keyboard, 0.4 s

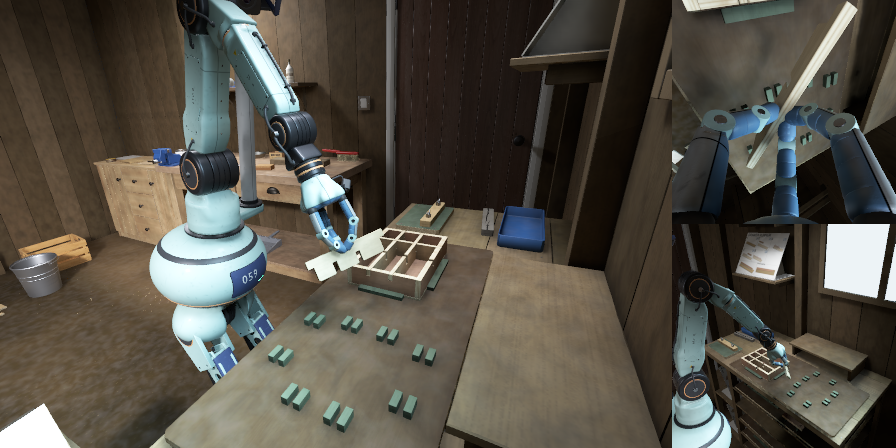R -2 289 625, 35 89 -30, 31 -41 -86, 3, tips 0 -13 145, 6 5 144, -3 5 145. Base. Camera 451, -2 36 93, 100 5 0

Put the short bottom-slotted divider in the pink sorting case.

> d57 f5 w65 i14 e20 l7 z28
